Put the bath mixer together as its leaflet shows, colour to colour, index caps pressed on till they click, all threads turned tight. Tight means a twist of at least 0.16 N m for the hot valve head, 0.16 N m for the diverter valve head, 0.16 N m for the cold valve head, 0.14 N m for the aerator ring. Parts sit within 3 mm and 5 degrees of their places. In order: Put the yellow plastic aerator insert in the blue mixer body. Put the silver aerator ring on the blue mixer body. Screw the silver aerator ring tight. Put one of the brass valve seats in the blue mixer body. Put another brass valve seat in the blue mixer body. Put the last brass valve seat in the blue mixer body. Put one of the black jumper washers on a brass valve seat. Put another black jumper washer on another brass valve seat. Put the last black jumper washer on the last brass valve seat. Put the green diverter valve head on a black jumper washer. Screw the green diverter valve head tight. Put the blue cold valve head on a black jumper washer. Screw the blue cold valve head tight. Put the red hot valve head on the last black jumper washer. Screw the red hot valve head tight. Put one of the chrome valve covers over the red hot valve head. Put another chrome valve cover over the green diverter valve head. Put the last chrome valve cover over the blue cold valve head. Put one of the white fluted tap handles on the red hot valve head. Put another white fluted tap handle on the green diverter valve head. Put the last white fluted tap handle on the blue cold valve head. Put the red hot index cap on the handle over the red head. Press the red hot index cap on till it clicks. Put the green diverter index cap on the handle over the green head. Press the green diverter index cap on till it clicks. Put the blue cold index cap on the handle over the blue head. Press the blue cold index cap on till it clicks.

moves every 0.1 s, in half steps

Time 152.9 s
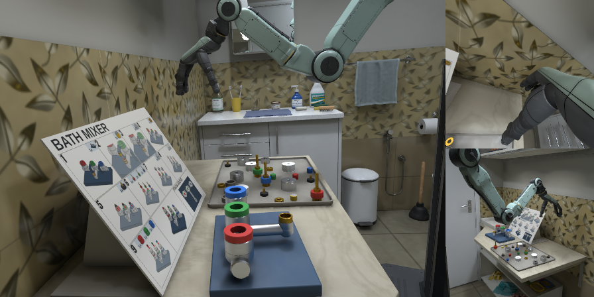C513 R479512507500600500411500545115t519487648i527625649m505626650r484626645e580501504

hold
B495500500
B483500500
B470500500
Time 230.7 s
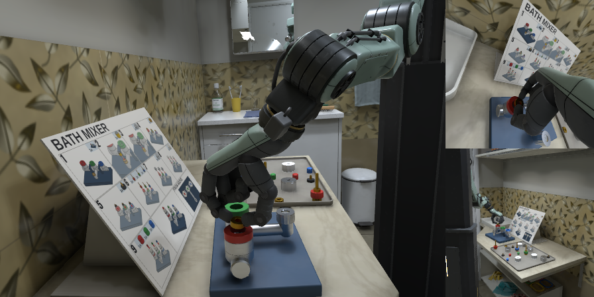C513 R502559363500600500419500558007t523536629i524573631m508553578r487550569e585487413

hold
hold
R500502500
R500506500
R500506500
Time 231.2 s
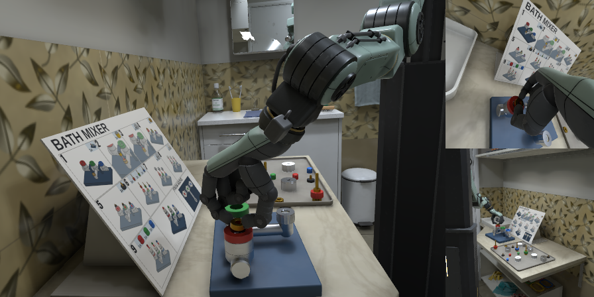C513 R502560363500600500419500558007t523536629i524573631m508553578r487550569e584487413

R500506500
R500506500
R500506500
R500504500
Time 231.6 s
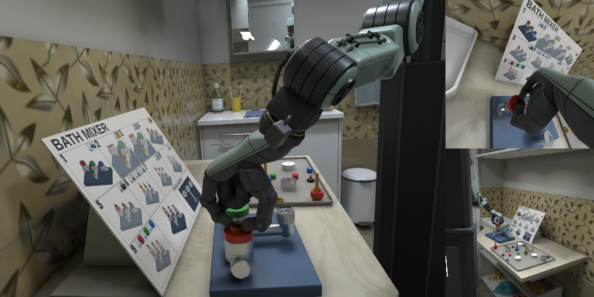C513 R502561363500600500419500558007t523536629i524573631m508553578r487550569e584487413

R500504500t500503499
Rt500501500i500499500
Rt500499500i500501500
hold
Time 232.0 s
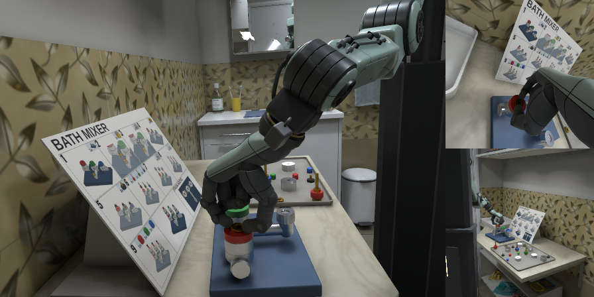C513 R502562363500600500419500558008t522536629i524573631m508553578r487550569e584486413

Rt500499500i500502500
Rt500498500
Rt500497500i499503500
Rt500494501i499508500m500499503r500499503
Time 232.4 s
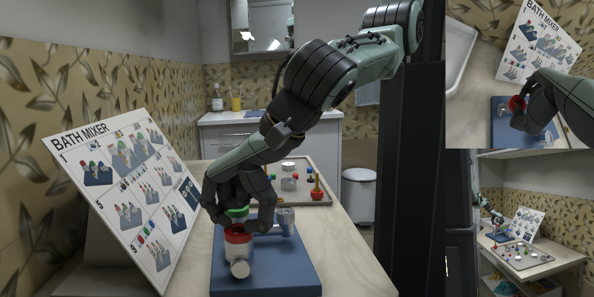C513 R502562363500600500419500558013t522533629i524576631m508553578r487550569e584487413

Rt500496500i499507500m500499507r500499506
Rt500499500m500500507r500499507
Rt500501499m500500507r500499506
Ri499501500m500500505r500499504
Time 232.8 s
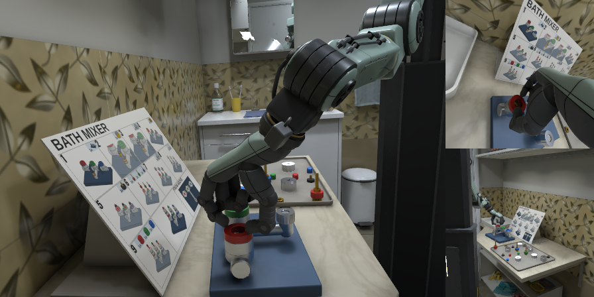C513 R502562363500600500419500558017t522531629i523582631m508552587r487549578e584487413

Rr500500503
hold
Rm500500501r500500501
R502500504
R506492515500496500500i500500499
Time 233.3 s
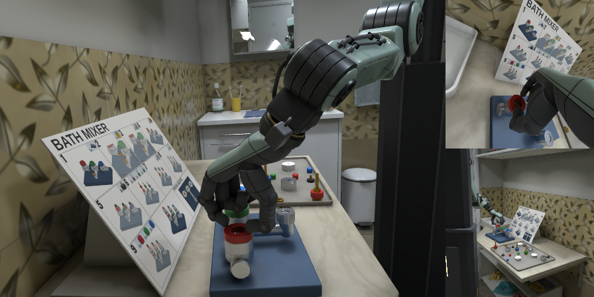C513 R502561364500600500418500558017t522531629i523582631m508552589r487548580e584487413

R510482528499492498500
R516482543499490498500t500501500i500499500
R520488552499490498500
R522494558498490496500
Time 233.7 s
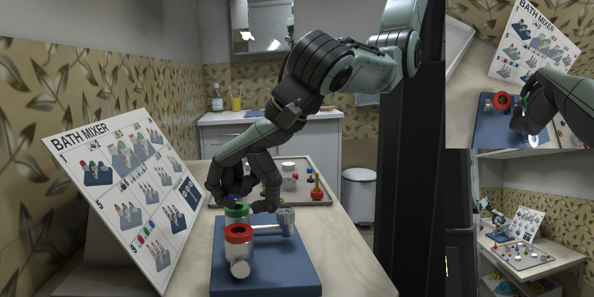C513 R506558374502600499414502552016t522531629i523581630m508552590r487548580e591498424

R524496566498488496500
R528496575498486496500
R532498586498484496500
R535498592498482496500
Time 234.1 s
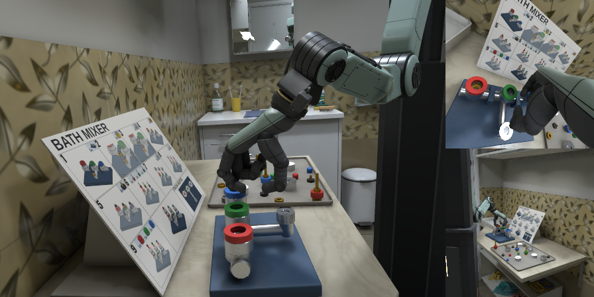C513 R512557391504600498409505541016t522531629i523581630m508552590r487548580e601510439

R536502595498484494500
R536504595499484494500
R534508594500482496500
R534510594500482496500
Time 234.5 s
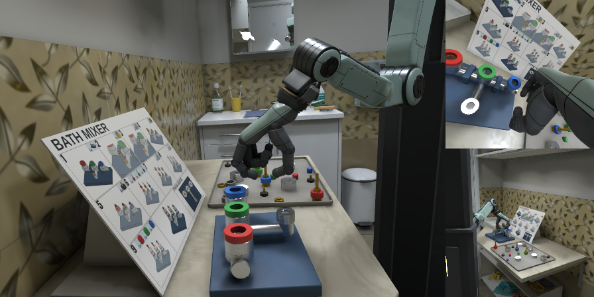C513 R519558410508600497405508530016t522531629i523581630m508552590r487548580e613517456

R536514595500484496500
R535518594500484496500
R532528586500484496500
R528538577500484496500
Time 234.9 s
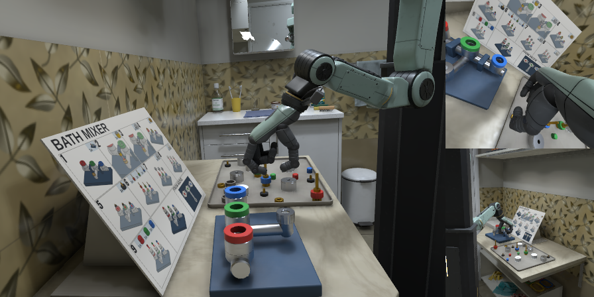C513 R528563433512599498402512516016t522532629i523581630m508552590r487548580e627520467

R523546560500482496500
R514550538500482496500
R505546517500486496500
R501532506501490497500
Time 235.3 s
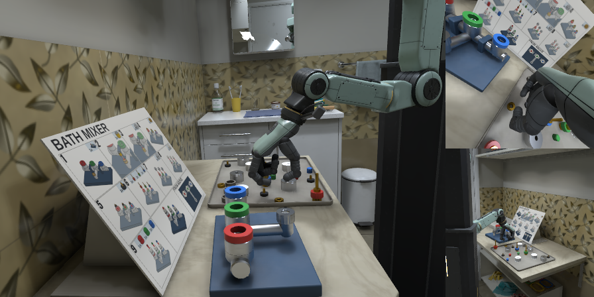C513 R531572440515599499401515504016t522532629i523581630m508552590r487548580e633521470

R501520502
R502508499500498500500
hold
hold
hold
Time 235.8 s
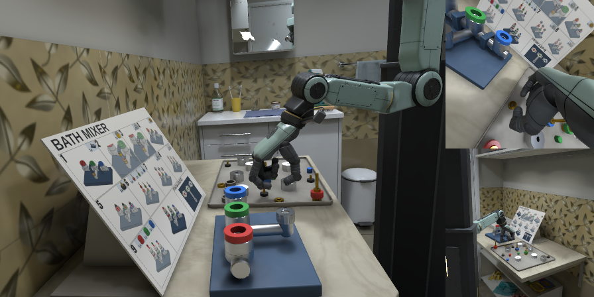C513 R531575440515599500401515502016t522532629i523581630m508552590r487548580e634521471

R500516500
R500532500
R500536500
R500534500
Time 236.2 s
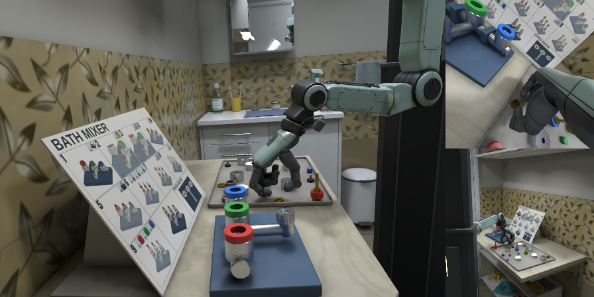C513 R531580440516599500401516502016t522532629i523581630m508552590r487548580e634521471

R500528500
R500518500
R500508500
hold
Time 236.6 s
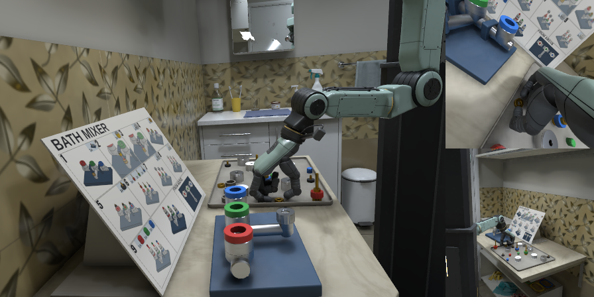C513 R531584440515599500401515502016t522532629i523581630m508552590r487548580e634521471

hold
Rt500501500i500499500
R500502500t500504500i501495500
Rt500504500
Rt500504500i501496500
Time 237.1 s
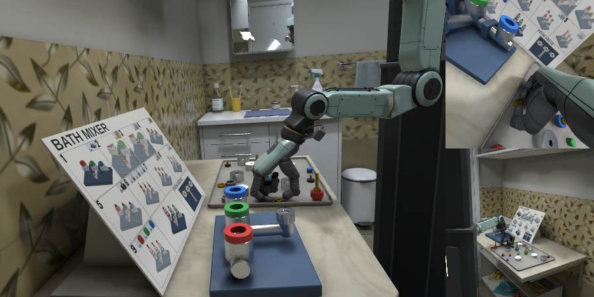C513 R531585440515599500401515502010t522535629i524577630m508552590r487548580e634521471

Ri500496500
Rt500497500i500496501
Ri500496500
Rt500500499i500499500
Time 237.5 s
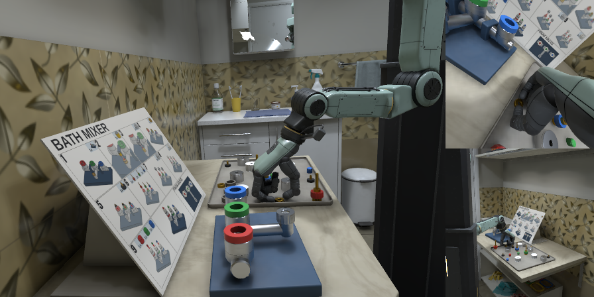C513 R531585440515599500401515502010t522533629i524573630m508552590r487548580e634521471

Rt500504499i500498499m500500497r500500497
Rt500505499m500500496r500500496
Ri500497499m500500496
Rt500504499m500500496r500500497
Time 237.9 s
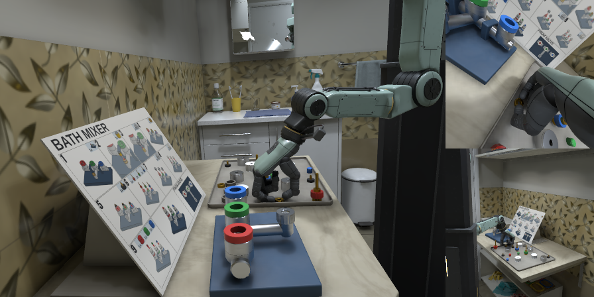C513 R531585440515599500401515502007t522536628i524573630m508552585r487548576e634521471

Rm500500496r500500497
Rm500500496r500500497
Rm500500496r500501497
hold
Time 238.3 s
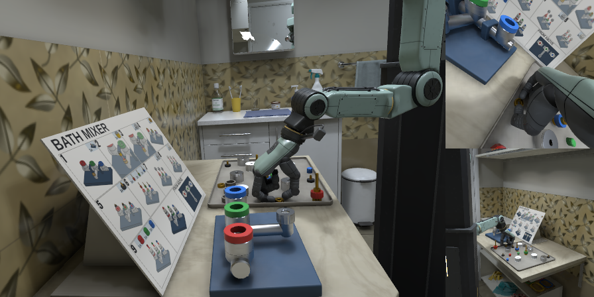C513 R531584440516599500401516502007t522537628i524573630m508552580r487549572e634521471

Rm500501498r500501497
R500500500
R500490500
R500474500501500502500
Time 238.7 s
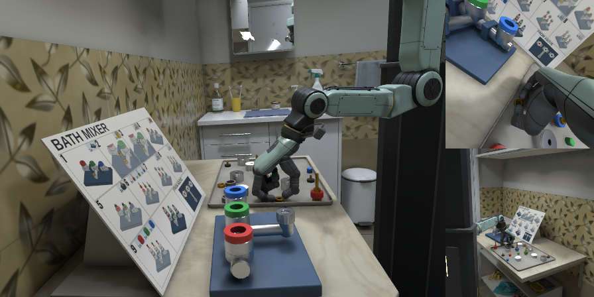C513 R531583440515599500401515502007t522537629i524573630m508553578r487550570e634521471

R498450494500500504500
R495434487500500504500
R485424469500500504500
R472424449500500504500
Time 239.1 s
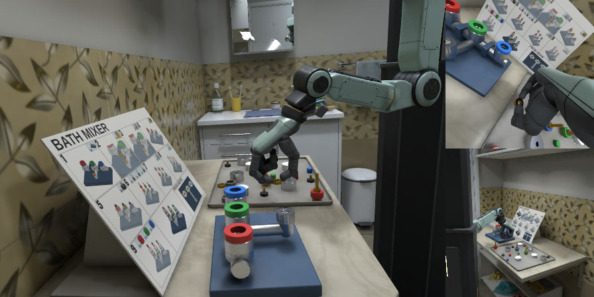C513 R528568435511599500401511502007t522537629i524573630m508553578r487550570e633521470

R461438429502500504500
R457454418502500504500
R454468413500500504500
R454476411498500505500
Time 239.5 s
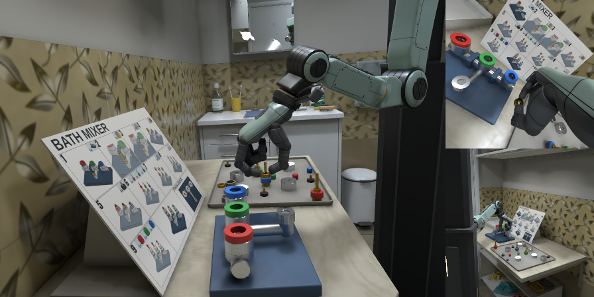C513 R518559417508600500400508502007t522537629i524573630m508553578r487550570e619519463

R453482409498500505500
R453486409500500504500
R454492411500502504500
R456498417499502507500
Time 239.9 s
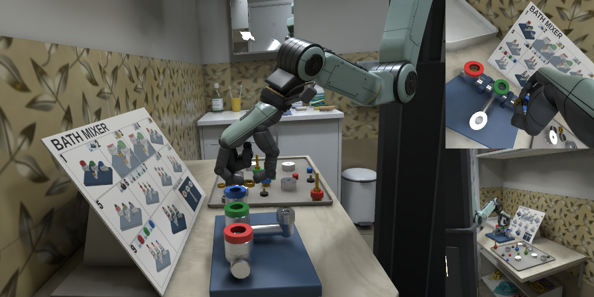C513 R508556397505600500400504503007t522537629i524573630m508553578r487550570e606515451

R463504429499500507500
R472506444
R483510466500500504500
R490512482498500505500
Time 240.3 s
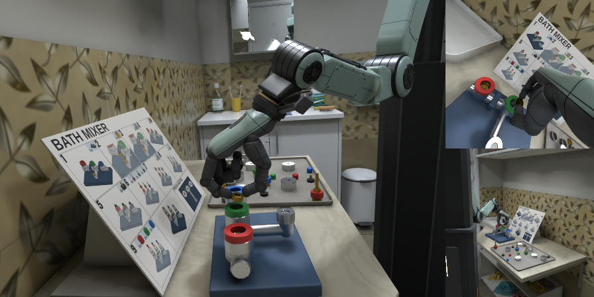C513 R502558386501600501400501503007t522537629i524573630m508553578r487550570e599510443

R497510493
hold
hold
hold
R498500501
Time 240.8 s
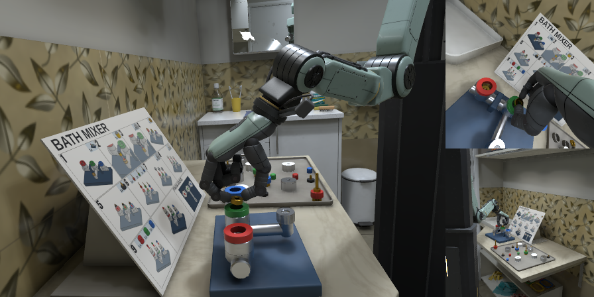C513 R502559385500600500400500503007t522537629i524573630m508553578r487550570e599510443

hold
R500500500
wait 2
R500502500
R500506500
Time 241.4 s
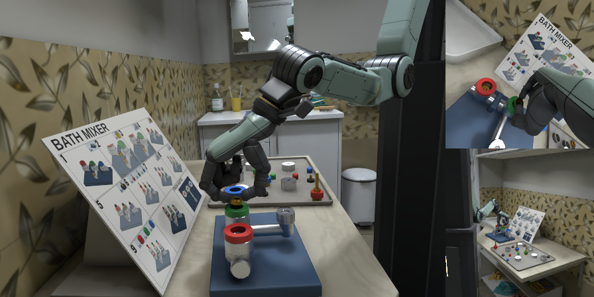C513 R502559385500600500400500503007t522537629i524573630m508553578r487550570e599510443

R501506502
R501506502
R500506500
R500506500
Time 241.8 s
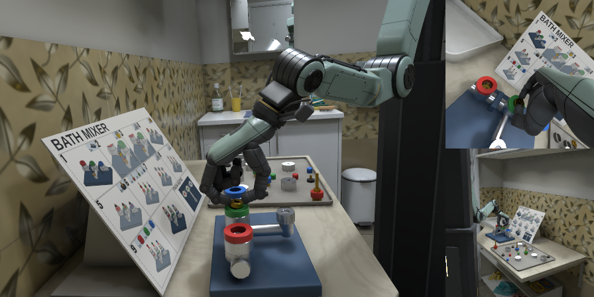C513 R502561385500600500400500503007t522537629i524573630m508553578r487550570e599511443

R500506500
Rt501503499r500501500
R500502500t500501500i500499500
Rt500499500i500501500r500499500
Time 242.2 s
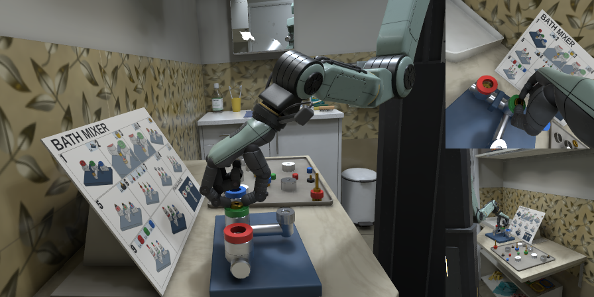C513 R502562385500600500400500503008t522536629i524573630m508553578r487551569e599511443

Rr500499500
Rt500499500i500502500
Rt500498500i500503500m500500502r500500502
Rt500495500i499507500m500499506r500499505
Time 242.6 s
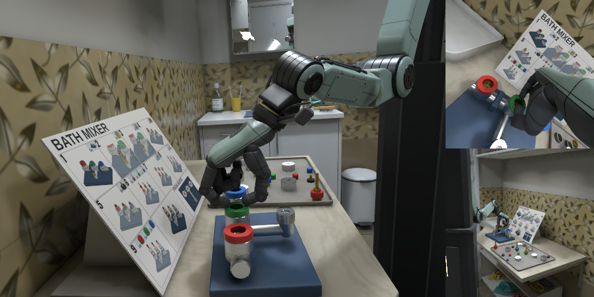C513 R502562385500600500400500503010t522535629i524575631m508553579r487550570e599511443

Rm500500507r500499507
Rt500498500i499504500m500500507r500499506
Rm500500505r500500505
hold
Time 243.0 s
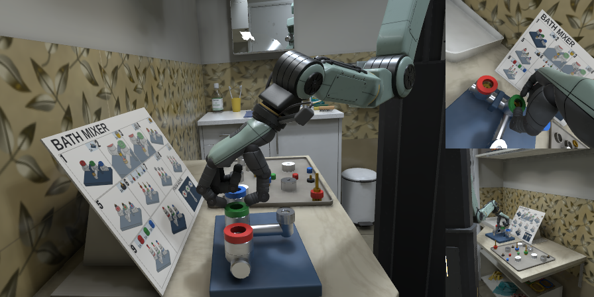C513 R502562385500600500400500503017t522531629i523581630m508553587r487548577e599511443

hold
R499486509502492499500m500500501
R497474523502482499500
R494476548499474498500
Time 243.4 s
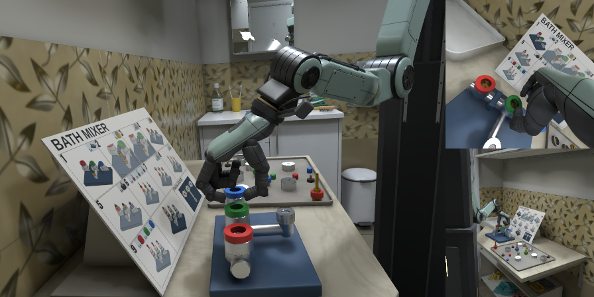C513 R501559387500600500400500496017t522531629i523581631m508552589r487549579e600511445

R494486572500468496500
R492496588500464496500
R490502593500464496500
R489506596500464496500
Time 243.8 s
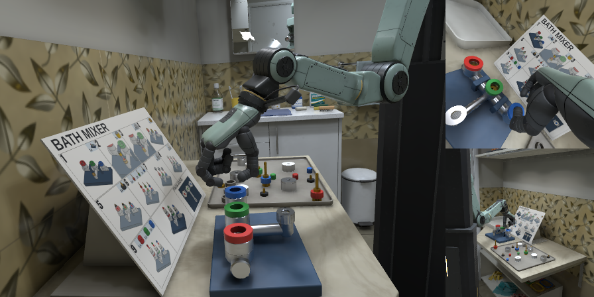C513 R500557406503600501405503470017t522531629i523581631m508552589r487549579e602514455

R489508596502464495500
R490510595503464497500
R490512595503464497500
R490514595503464497500
